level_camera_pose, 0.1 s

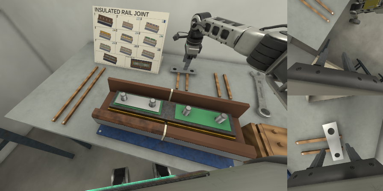R 236 385 519, 0 100 0, 17 0 99, 64. L -472 213 123, 0 100 -1, 14 -1 -99, 44. Base. Head -8 53. Camera 444, 0 79 61, 100 0 0
R559596380500600500517500599064 L382553281500600499514499401044 B500500500 E500500

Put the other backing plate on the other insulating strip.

R559600379
